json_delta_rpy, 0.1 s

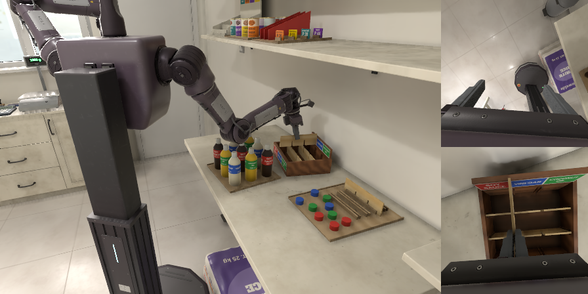R 510 -575 125, 8 -22 -97, -94 -34 0, 3. L 433 298 439, 0 0 -100, 0 -100 0, 110. Base. Camera -745 -555 647, 87 25 -42, 26 -97 -4

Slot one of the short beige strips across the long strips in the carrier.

{"right": {"position": {"x": 0.1, "y": -0.3, "z": -3.0}, "grip": 0.00}}
